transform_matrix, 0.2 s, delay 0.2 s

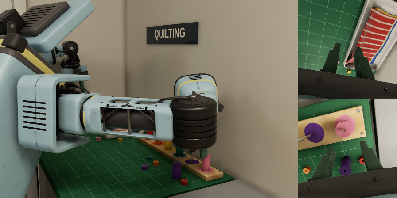R 404 -509 84, 11 -8 -99, -60 -80 -1, 48. L 672 149 196, 15 -9 -98, 83 -54 17, 28. Base. Camera -527 -767 418, 90 41 -17, 42 -91 0
right matrix: 0.792 -0.600 0.110 0.404 -0.595 -0.800 -0.075 -0.509 0.133 -0.006 -0.991 0.084; gripper: 0.048
left matrix: 0.543 0.827 0.148 0.672 0.840 -0.535 -0.090 0.149 0.005 0.173 -0.985 0.196; gripper: 0.028
base: 0.000 0.000 0.000

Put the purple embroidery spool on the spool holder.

right matrix: 0.793 -0.599 0.107 0.372 -0.595 -0.800 -0.074 -0.464 0.130 -0.005 -0.991 0.083
